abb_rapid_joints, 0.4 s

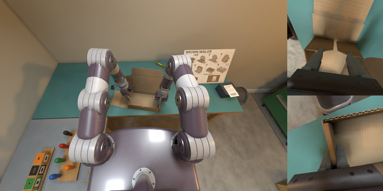R joints -5 58 19 93 20 13 -5, 424 -142 787, -6 7 -100, 18 98 6, 15. L joints -6 66 -8 104 -144 -21 53, 472 97 845, -1 -21 -98, 99 -17 3, 66. Torso joints 765. Base. Head -2 60. Camera 9 -1 1624, 50 -1 -86, -3 -100 0
T_ROB_R: MoveAbsJ [-4.7,58.4,19.1,93.0,19.6,13.1,-4.6], vmax, fine, tool0;
T_ROB_R: g_MoveTo 14.5;
T_ROB_L: MoveAbsJ [-6.3,65.6,-8.4,104.5,-144.4,-21.1,52.8], vmax, fine, tool0;
T_ROB_L: g_MoveTo 65.6;
Set_torso [764.6];
Set_base [0.0,0.0,0.0];
Set_head [-1.6,59.6];

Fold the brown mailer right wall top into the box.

T_ROB_R: MoveAbsJ [-4.8,59.7,17.3,93.1,16.7,13.9,-1.5], vmax, fine, tool0;
T_ROB_R: g_MoveTo 7.0;
T_ROB_L: MoveAbsJ [-6.6,66.4,-8.2,104.1,-144.0,-20.8,52.6], vmax, fine, tool0;
T_ROB_L: g_MoveTo 66.5;
Set_base [0.0,-0.1,0.0];
Set_head [-1.6,59.5];
